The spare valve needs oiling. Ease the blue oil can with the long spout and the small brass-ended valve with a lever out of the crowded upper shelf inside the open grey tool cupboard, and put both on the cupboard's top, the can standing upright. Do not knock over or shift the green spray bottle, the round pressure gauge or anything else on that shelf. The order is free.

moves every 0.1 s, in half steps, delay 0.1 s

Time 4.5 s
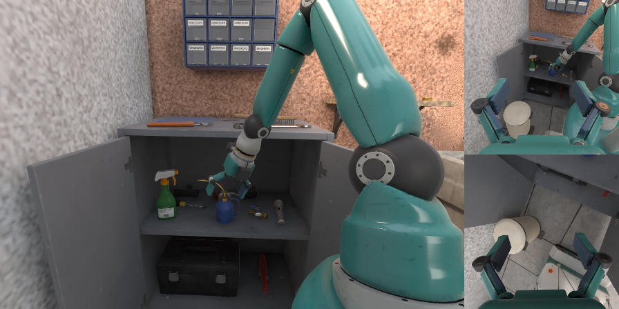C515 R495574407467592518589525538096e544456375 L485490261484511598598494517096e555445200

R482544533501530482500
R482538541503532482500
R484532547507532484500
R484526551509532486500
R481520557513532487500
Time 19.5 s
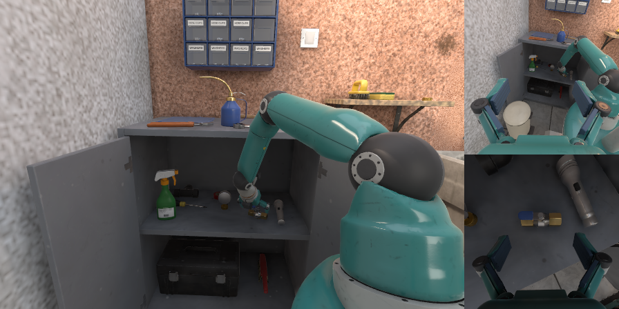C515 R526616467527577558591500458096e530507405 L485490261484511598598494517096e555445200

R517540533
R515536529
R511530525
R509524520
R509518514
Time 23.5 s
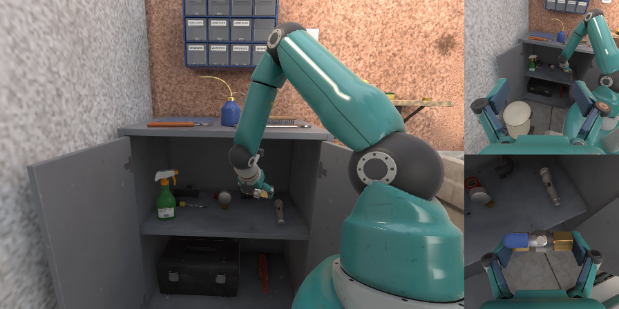C515 R524579431528573563591501459085e531472387 L485490261484511598598494517096e555445200

R520398457498490500500
R526394467500488500500
R529392475500488500500
R531390485498486500500
R532390495498486500500
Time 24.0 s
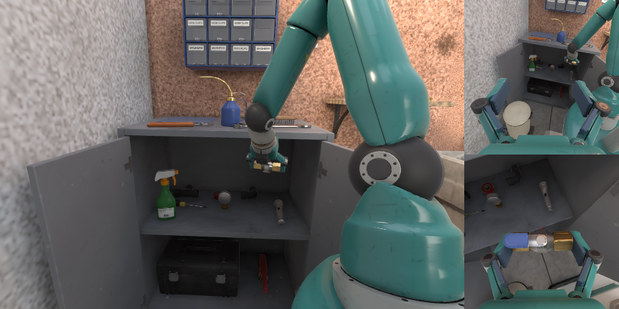C515 R530552422521573565595500469085e549450366 L485490261484511598598494517096e555445200

R534394510498486500500
R533400522498486500500
R532412534498486500500
R532424546498486500500
R529442557498484500500
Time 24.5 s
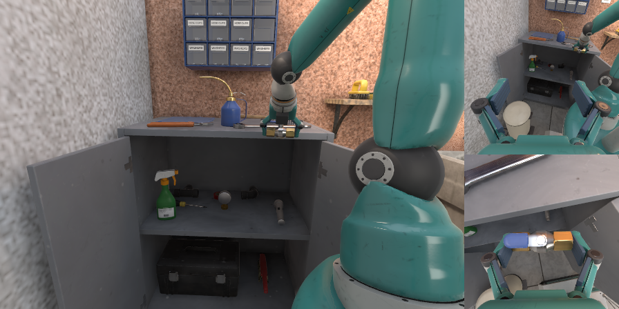C515 R539526427512575565598500482085e567442342 L485490261484511598598494517096e555445200

R527458565498486500500
R525476569498488498500
R523490569500488498500
R519504563500490500500
R516518551500492500500
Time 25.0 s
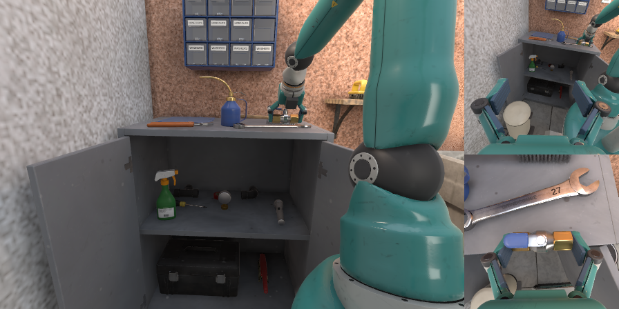C515 R545519445504576564600500494085e562442345 L485490261484511598598494517096e555445200

R510526535500494498500
R505528516
R500520506500498500500
hold
hold
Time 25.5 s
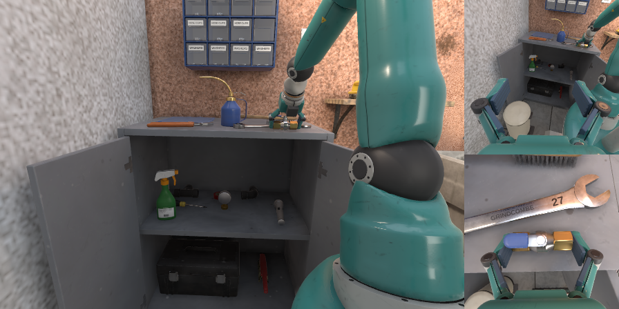C515 R547525452501576564600500498085e559444354 L485490261484511598598494517096e555445200

hold
R500500498500500500511
hold
hold
hold
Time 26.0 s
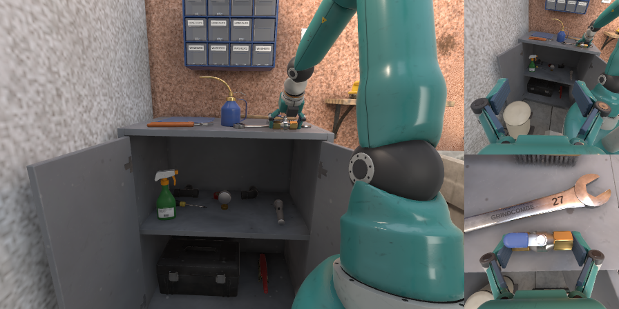C515 R547526452501576564600500498090e559444354 L485490261484511598598494517096e555445200

hold
hold
R502494498
R501482488
R499466474
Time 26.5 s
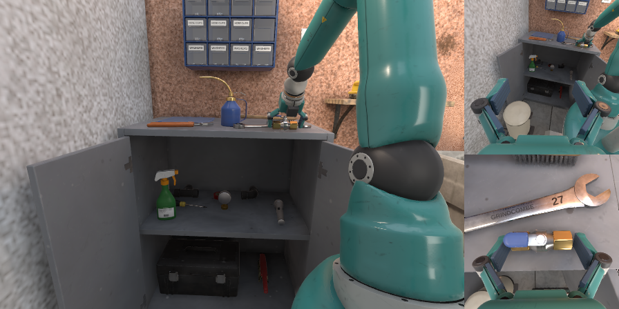C515 R547525451501577564600500498096e559444353 L485490261484511598598494517096e555445200

R498450458
R498442448
R499450440500498500500
R497462436500496500500
R497478440498494500500
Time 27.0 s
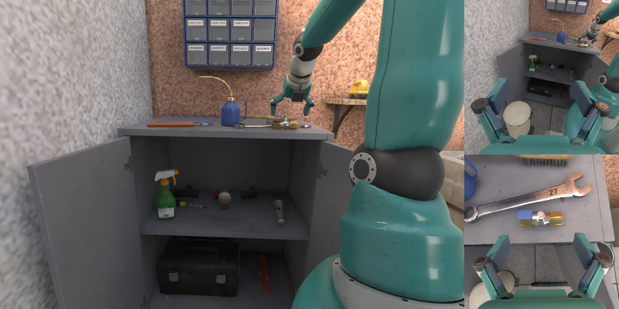C515 R547513438501576565600500499096e563441338 L485490261484511598598494517096e555445200

R498490452498494500500
R497496474
R498498492
hold
hold
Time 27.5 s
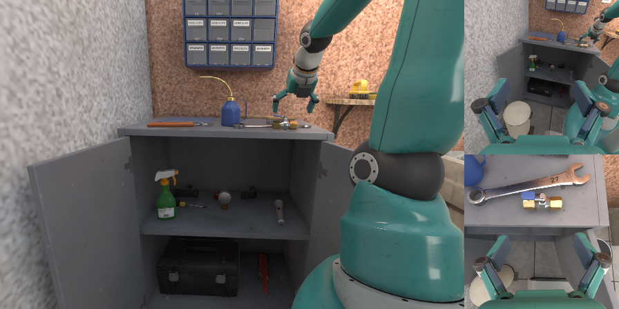C515 R546511429499577564600500502096e566440327 L485490261484511598598494517096e555445200

hold
hold
hold
hold
hold
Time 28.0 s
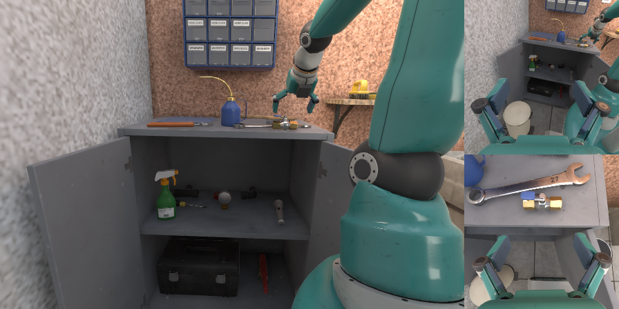C515 R546511429499577564600500502096e566440327 L485490261484511598598494517096e555445200

hold
hold
hold
hold
hold
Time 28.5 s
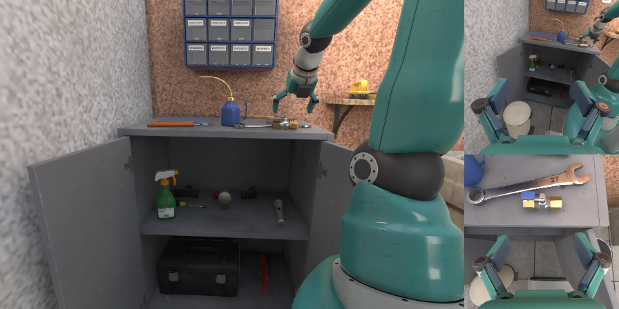C515 R546511429499577564600500502096e566440328 L485490261484511598598494517096e555445200

hold
hold
hold
hold
hold
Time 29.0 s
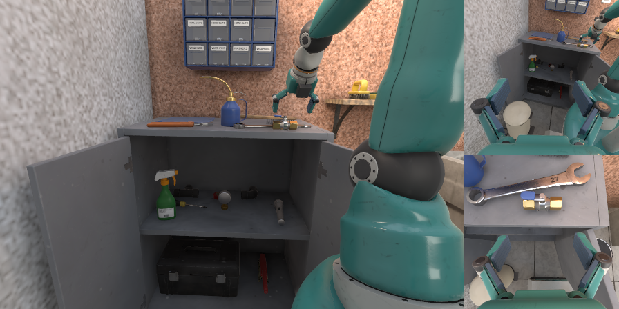C515 R546511429499577564600500502096e566440328 L485490261484511598598494517096e555445200

done
